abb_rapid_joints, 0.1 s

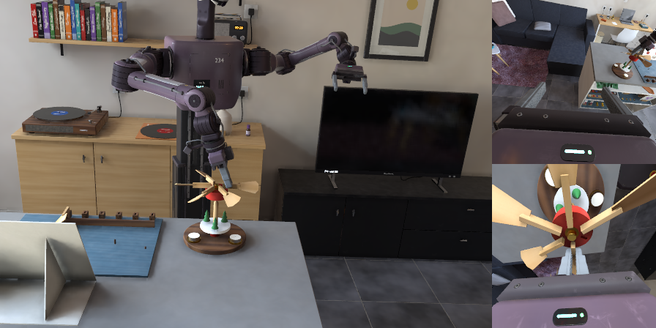R joints 93 27 -99 74 -63 12 71, 607 -68 208, 13 33 -93, -93 36 0, 7. L joints 104 139 -72 109 -75 41 -122, 274 552 420, 79 -30 -53, -32 -94 5, 110. Torso joints 895. Base. Camera 2029 -567 855, -87 34 -36, 34 94 5
T_ROB_R: MoveAbsJ [92.8,27.4,-98.8,74.1,-63.5,11.9,70.9], vmax, fine, tool0;
T_ROB_R: g_MoveTo 7.0;
T_ROB_L: MoveAbsJ [103.7,139.3,-72.2,109.0,-74.8,41.2,-122.2], vmax, fine, tool0;
T_ROB_L: g_MoveTo 110.0;
Set_torso [894.9];
Set_base [0.0,0.0,0.0];

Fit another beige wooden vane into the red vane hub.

T_ROB_R: MoveAbsJ [91.7,28.2,-97.0,75.7,-63.7,7.2,79.6], vmax, fine, tool0;
T_ROB_R: g_MoveTo 0.0;
Set_base [0.0,0.1,0.0];
